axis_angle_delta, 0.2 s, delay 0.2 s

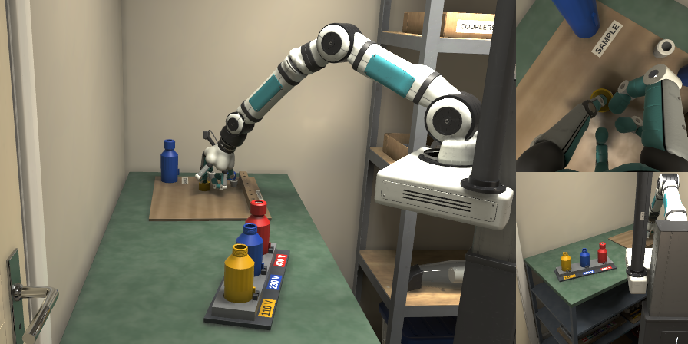R 825 -14 37, 52 -1 -85, -80 -37 -48, 20, tips 0 0 147, 26 -9 108, 16 22 108, -16 22 108, -26 -8 108. Base. Camera -265 1391 581, 51 -81 -27, -84 -55 4

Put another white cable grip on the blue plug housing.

position: -2.0 1.3 -0.1; rotation: 0.06 0.66 0.75 0.8; gripper: 2.0; thumb: 0.0 0.0 0.0; index: 0.0 0.0 0.0; middle: 0.0 0.0 0.0; ring: 0.1 -0.1 0.0; little: 0.0 0.0 0.0
base: 0.0 0.0 0.0
